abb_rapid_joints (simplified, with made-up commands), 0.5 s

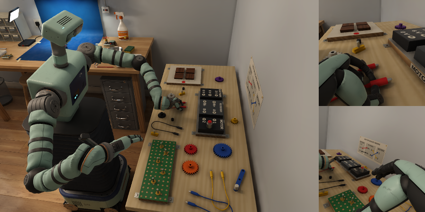R joints 25 66 26 98 140 -98 31, 472 -368 256, -2 62 -78, 88 39 28, 81, tips 13 -10 103, 18 89 104, 3 90 105. L joints 88 25 -92 68 81 -118 -139, 652 142 4, 66 7 -74, 11 -99 0, 2, tips 15 -28 90, 18 -47 92, 5 -38 53. Torso joints 187. Base. Camera 701 -909 907, -14 75 -64, 99 13 -6
T_ROB_R: MoveAbsJ [24.9,65.6,25.6,98.1,140.3,-98.0,30.7], v10, fine, tool0;
T_ROB_R: g_MoveTo 80.6;
T_ROB_R: Set_thumb [12.6,-10.3,103.3];
T_ROB_R: Set_index [17.8,89.0,104.3];
T_ROB_R: Set_middle [3.4,89.6,105.3];
T_ROB_L: MoveAbsJ [88.2,25.4,-92.3,68.4,81.3,-117.7,-139.0], v10, fine, tool0;
T_ROB_L: g_MoveTo 1.9;
T_ROB_L: Set_thumb [14.6,-27.7,90.3];
T_ROB_L: Set_index [17.6,-46.9,91.7];
T_ROB_L: Set_middle [5.3,-37.6,52.9];
Set_torso [186.9];
Set_base [0.0,0.0,0.0];

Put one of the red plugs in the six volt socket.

T_ROB_R: MoveAbsJ [24.9,65.6,25.6,98.1,140.4,-98.1,30.7], v10, fine, tool0;
T_ROB_L: MoveAbsJ [94.2,37.3,-86.0,83.6,89.1,-120.9,-132.3], v200, fine, tool0;
T_ROB_L: g_MoveTo 0.0;
T_ROB_L: Set_thumb [15.5,-34.6,86.9];
T_ROB_L: Set_index [16.8,-40.4,87.7];
T_ROB_L: Set_middle [5.3,-37.7,52.8];
